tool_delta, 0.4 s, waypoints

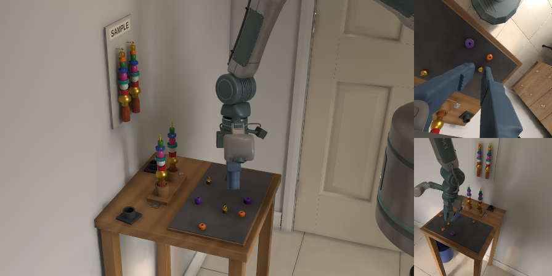R 74 718 1153, 0 98 -20, 2 -20 -98, 19. Base. Camera 1609, 0 45 89, 100 -1 0

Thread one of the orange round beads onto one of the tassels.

R521523551495500500500 B500500500
